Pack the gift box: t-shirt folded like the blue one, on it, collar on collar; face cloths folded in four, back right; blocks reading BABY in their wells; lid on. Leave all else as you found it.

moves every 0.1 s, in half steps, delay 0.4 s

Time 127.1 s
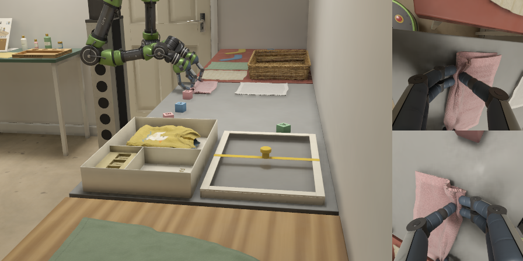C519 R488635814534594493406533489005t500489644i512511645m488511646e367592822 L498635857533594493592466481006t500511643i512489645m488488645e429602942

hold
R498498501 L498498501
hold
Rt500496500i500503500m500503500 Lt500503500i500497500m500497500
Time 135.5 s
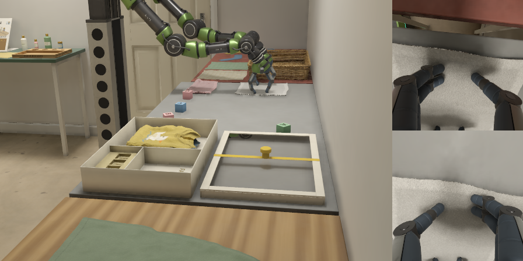C519 R575638796500600500400500498046t500468646i512531646m488531647e472581810 L585638839500600500598500480045t500532646i512469647m488469647e496571889

Rt500510498i500493499m500493499 Lt500489497i500508498m500507499
Rt500513497i500490498m500490498 Lt500486496i500511498m500510498
Rt500512497i500489498m500489498 Lt500488497i500510498m500510498
Lt500494499m500507499
Rt500503500i500496500m500496500 Lt500499501i500503501m500504501
R498504501t500499501i500499501m500499501 Lt500502502m500501501
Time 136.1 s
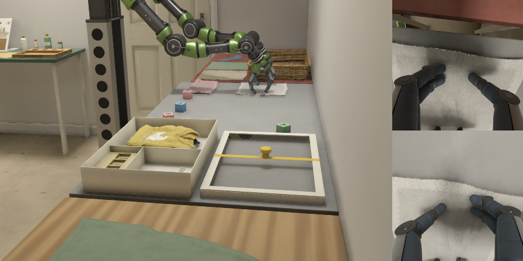C519 R575638796500600500400500498036t500474644i512527646m488527646e472581810 L585638838500600500598500480034t500525644i512474645m488473645e496571888

Rt500498502 Li500500501
Rt500497502i500501502m500502502 Lt500503502i500499501m500499501
Rt500495502i500504502m500504502 Lt500504502i500497502m500497502
Rt500499501i500501501m500501501 Lt500505502
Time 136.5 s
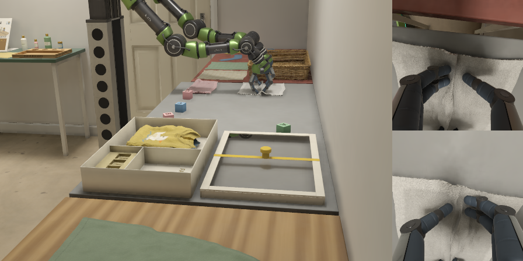C519 R575638796500600500400500498019t500483642i512519644m488519644e472581810 L585638838500600500598500480019t500517643i512481645m488481645e496571888

Rt500504499i500498500m500498500 Lt500502501i500499501m500500501
Rt500510497i500493498m500493498 Lt500497500i500502500m500502500
Rt500512496i500491498m500491498 Lt500491497i500506498m500506498
Lt500489496i500508498m500508498
Rt500505499m500495500 L497504503t500490497i500508498m500508498
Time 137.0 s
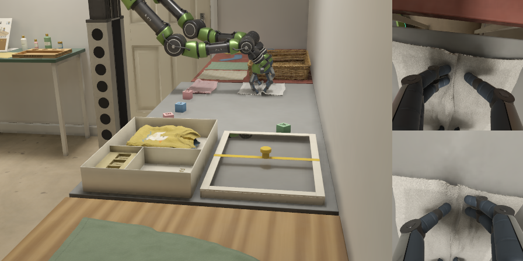C519 R575638796500600500400500498022t500480644i512520645m488520645e472581810 L585638838500600500598500480022t500520645i512480646m488480646e496571888

Rt500503500i500497500m500497500 Lt500493498i500506499m500506499
Rt500504499i500496500m500496500 Lt500494499i500506499m500506499
Rt500506498i500495499m500495499
Rt500508497i500493498m500493498 Lt500493497i500506498m500506498
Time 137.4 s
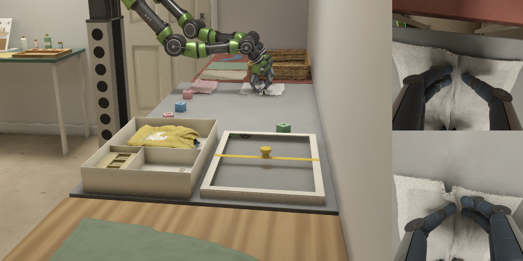C519 R575638796500600500400500498006t500490641i512513644m488513644e472581810 L585638838500600500598500480012t500513643i512485645m488484645e495571888

Rt500511495i500491497m500491497 Lt500492497i500507498m500507498
Rt500513494i500489496m500489496 Lt500490496i500508497m500508497
Rt500516492i500487495m500487495 Lt500486493i500512495m500512495
Rt500517492i500487495m500486495 Lt500484492i500514495m500513495
Ri500487495 Lt500483491i500514494m500514494
Rt500517491i500486495m500486494 Li500514494m500514494
Li500514494
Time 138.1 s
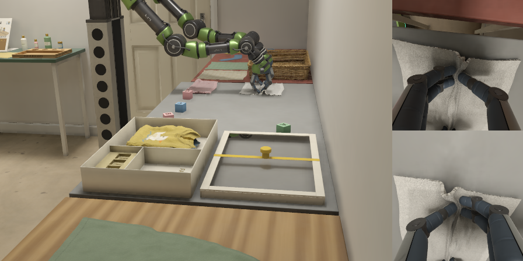C519 R575638796500600500400500498003t500491642i512511644m488511644e472581810 L585638838500600500598500480002t500509642i512489644m488489644e495571889

Lm500514494
hold
Lt500483491
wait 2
R497494499 L499490503
R497482499 L499480503
R497472499m500486494 L498470501
R499464498i500486494 L498464501
R497462497t500518491 L498460501i500514494
R498460496 L498460501
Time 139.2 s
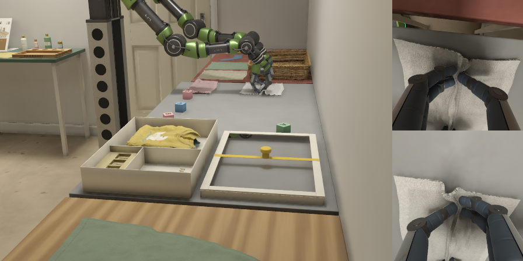C519 R575638796500600500400500498002t500491642i512510644m488510644e472581810 L585638838500600500598500480001t500508642i512490644m488490644e495571889

R501460497 L502458499
R504456498m500485494 L503458501
R504456498 L504454500
R504454500 L505454502
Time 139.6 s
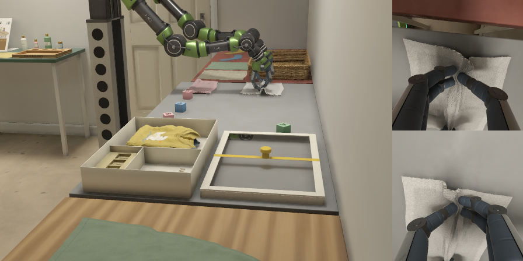C519 R575634796500600500400500498001t500491642i512510644m488510644e472581810 L585634838500600500598500480001t500508642i512490644m488490644e495572889

R504452500 L505454502
R504452500m500485493 L505454502
R504452500 L504454500
R504454500 L504454500
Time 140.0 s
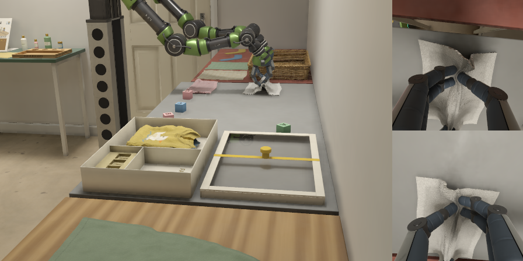C519 R576628796500600500400500498001t500492642i512510644m488510645e473581809 L586628838500600500598500480001t500508642i512490644m488490644e495572889

R506456499 L506456499
R510458498 L509458500
R512458497 L513458499
R514460496 L513460501
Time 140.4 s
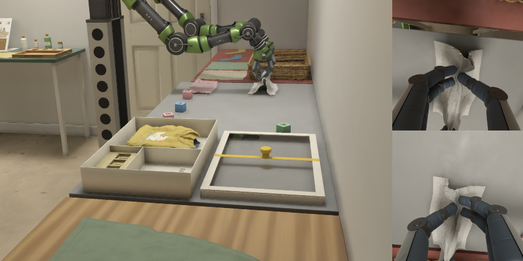C519 R577621795500600500400500498001t500492642i512510644m488510645e474579809 L587621838500600500598500480001t500508642i512491644m488490644e496570888

R514460498 L513460499
R513462499 L513462499
R508472499 L509472500
hold
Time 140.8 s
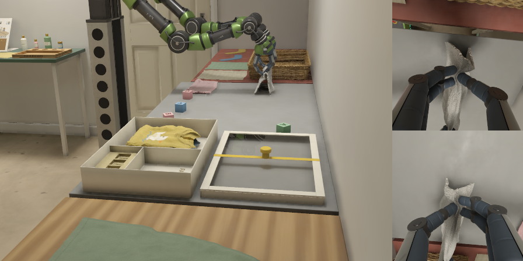C519 R578614795500600500400500498001t500492642i512510644m488510645e477577809 L588614838500600500598500480001t500508642i512491644m488490644e498568887

hold
hold
hold
hold
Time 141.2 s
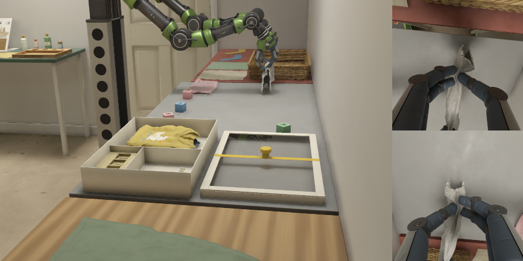C519 R581609795500600500400500498001t500492642i512510644m488510645e480574808 L591609837500600500598500480001t500508642i512491644m488490644e500565886

hold
hold
hold
hold
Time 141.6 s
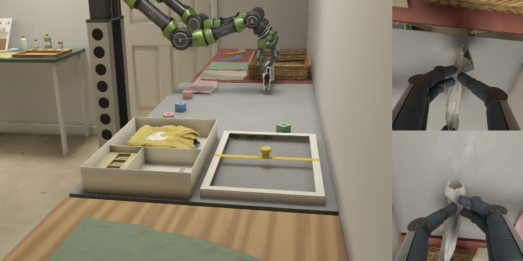C519 R581608794500600500400500498001t500492642i512510644m488510645e480573808 L591608837500600500598500480001t500508642i512491644m488490644e501564886

hold
hold
hold
hold
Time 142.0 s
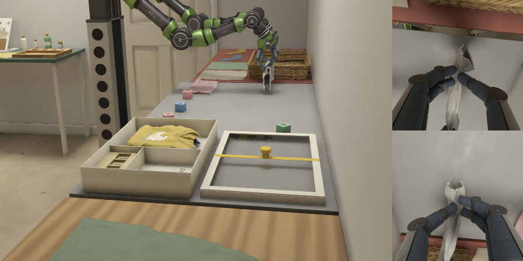C519 R581608794500600500400500498001t500492642i512510644m488510645e480573808 L591608837500600500598500480001t500508642i512491644m488490644e501564886

hold
hold
hold
hold
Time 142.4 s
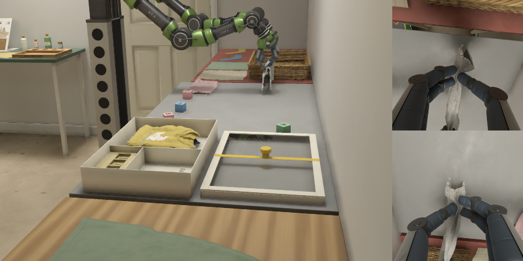C519 R581608794500600500400500498001t500492642i512510644m488510645e480573808 L591608837500600500598500480001t500508642i512491644m488490644e501564886

hold
hold
hold
hold
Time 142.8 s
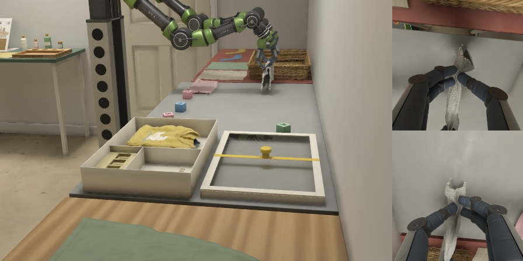C519 R581608794500600500400500498001t500492642i512510644m488510645e480573808 L591608837500600500598500480001t500508642i512491644m488490644e501564886

hold
hold
hold
hold
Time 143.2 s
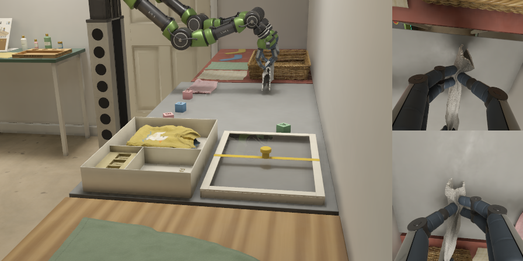C519 R581608794500600500400500498001t500492642i512510644m488510645e480573808 L591608837500600500598500480001t500508642i512491644m488490644e501564886

hold
hold
hold
hold
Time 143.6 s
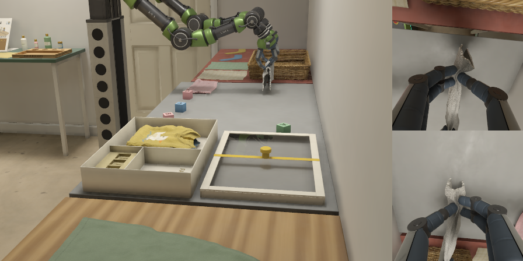C519 R581608794500600500400500498001t500492642i512510644m488510645e480573808 L591608837500600500598500480001t500508642i512491644m488490644e501564886

hold
hold
hold
hold
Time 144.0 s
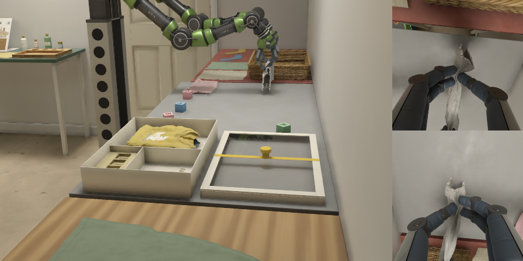C519 R581608794500600500400500498001t500492642i512510644m488510645e480573808 L591608837500600500598500480001t500508642i512491644m488490644e501564886

R496506502 L496506502
R495514502 L495514502
R495522502 L493522503
R492524501 L493524503
R484522503498500496500 L485522505498500496500
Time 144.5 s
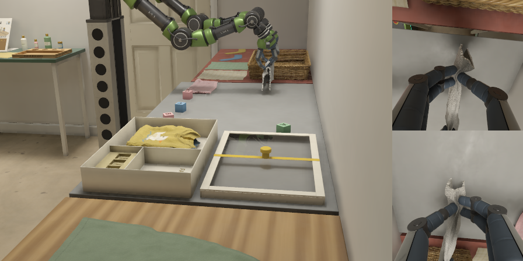C519 R581608794500600500400500498001t500492642i512510644m488510645e480573808 L591608837500600500598500480001t500508642i512491644m488490644e501564886

R474522505499500494500 L475522507499500494500
R468522508498500490500 L467522509499500492500
R464520508498500490500 L463520510498500490500
R464520508498500490500 L463520510498498490500
